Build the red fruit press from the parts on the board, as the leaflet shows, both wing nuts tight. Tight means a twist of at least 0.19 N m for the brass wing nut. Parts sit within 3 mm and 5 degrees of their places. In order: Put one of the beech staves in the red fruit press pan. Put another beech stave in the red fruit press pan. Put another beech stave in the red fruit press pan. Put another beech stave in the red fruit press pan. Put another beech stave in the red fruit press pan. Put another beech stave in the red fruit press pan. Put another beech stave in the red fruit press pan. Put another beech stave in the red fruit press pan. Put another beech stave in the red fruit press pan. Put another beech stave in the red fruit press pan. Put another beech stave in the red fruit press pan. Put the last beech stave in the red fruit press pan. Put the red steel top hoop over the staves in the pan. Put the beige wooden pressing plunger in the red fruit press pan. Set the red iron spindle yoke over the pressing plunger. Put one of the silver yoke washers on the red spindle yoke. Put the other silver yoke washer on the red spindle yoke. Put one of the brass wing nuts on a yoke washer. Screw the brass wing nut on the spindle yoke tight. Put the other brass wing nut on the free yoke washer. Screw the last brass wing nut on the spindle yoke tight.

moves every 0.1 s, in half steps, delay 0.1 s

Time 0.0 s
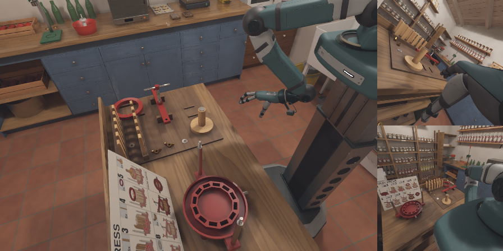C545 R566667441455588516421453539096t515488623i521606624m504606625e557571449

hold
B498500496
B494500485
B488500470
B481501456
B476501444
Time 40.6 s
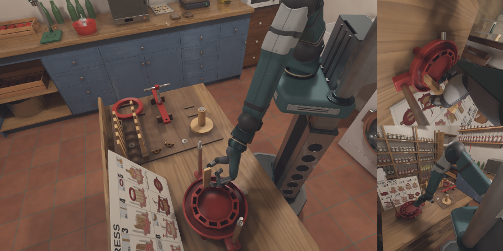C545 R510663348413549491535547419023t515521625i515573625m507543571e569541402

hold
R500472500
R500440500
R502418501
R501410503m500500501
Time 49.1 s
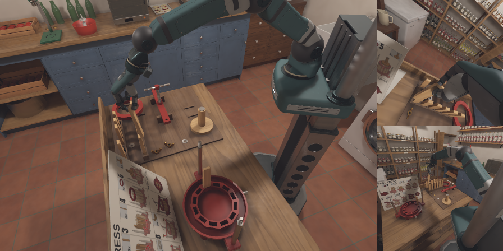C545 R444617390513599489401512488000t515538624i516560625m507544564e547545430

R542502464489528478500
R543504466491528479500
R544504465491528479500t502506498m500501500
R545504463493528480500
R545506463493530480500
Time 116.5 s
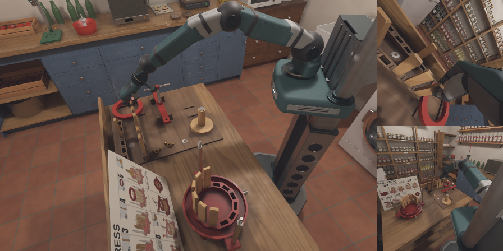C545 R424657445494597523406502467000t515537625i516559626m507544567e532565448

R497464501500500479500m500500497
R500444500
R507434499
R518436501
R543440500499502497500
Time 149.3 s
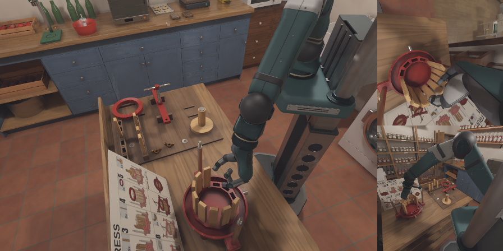C545 R515636334436575513543550425022t515521624i515573626m506544574e579533405

R447476553491532495500
R446476555491532495500
R444476554491534495500
R444476554491534495500
R446478555491534495500
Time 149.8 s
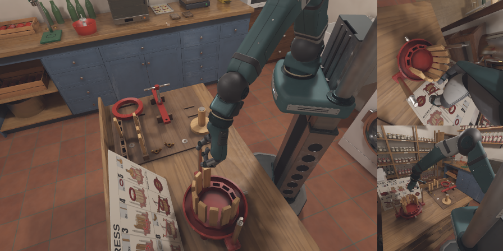C545 R502629348446580526519542411022t515521624i515573626m506544574e575530413

R446480555490532497500
R446482555490532497500
R445484557490532497500
R445488557490534497500
R445492557490534497500
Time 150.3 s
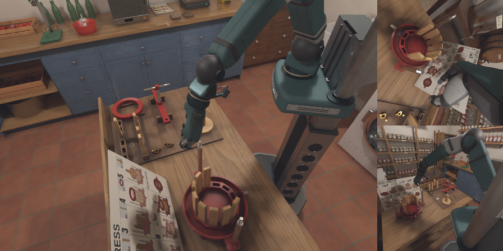C545 R488625363458584533491533406022t515521624i515573626m506544574e572529419

R445494557489532499500
R444496558489532499500
R444498558489534499500
R444502558488534498500
R444506558489532499500
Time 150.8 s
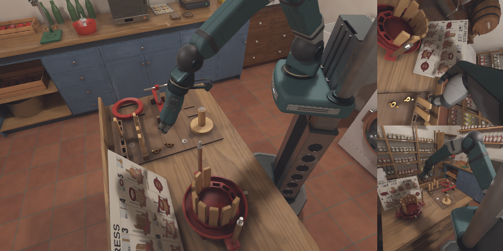C545 R473624378471589536463524410022t515521624i515573626m506544574e566530424

R445510559489532499500
R444512561487532500500
R444516561487532500500
R443518560487532500500
R444524563487532500500
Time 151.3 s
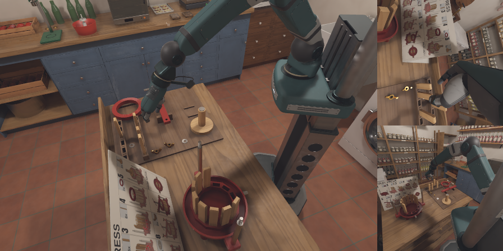C545 R459627393483593532437515424022t515521624i515573626m506544574e558534429

R444528563487532502500
R444530563487532502500
R444536563486532501500
R443540565486532501500
R443542565486532501500
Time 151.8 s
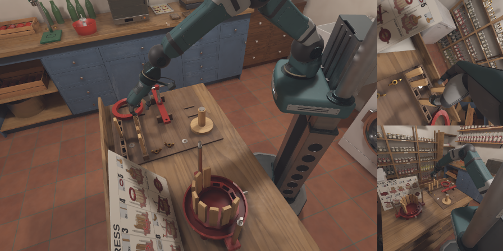C545 R444636409492597524416506445022t515521624i515573626m506544574e548542434

R445544564487530502500
R452540556489526503500
R460532544489520503500
R477516526494512503500
R494504511
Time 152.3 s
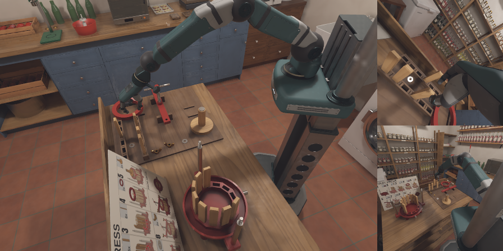C545 R431646423495599514406500466022t515521624i515573626m506544574e539554440

hold
hold
R499524502
R499548502
R497554501
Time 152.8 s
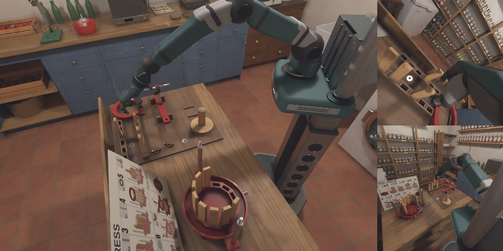C545 R431650423495599514406500467022t515521624i515573626m506544574e538555440

R500546500
R500526500500500500500
hold
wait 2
Rt500504500i500494500
hold
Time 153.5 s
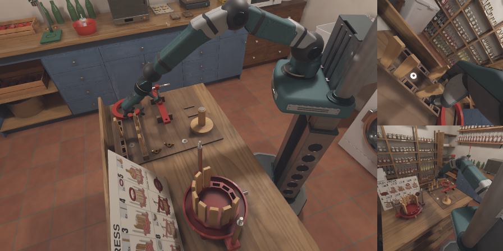C545 R431658423495599514406500467022t515521624i515573626m506544574e535561440

Rt500504500i500494500
Rt500504500i500494500
Rt500504500i500494500
Rt499504500i500494500
Rt500504500i501493500
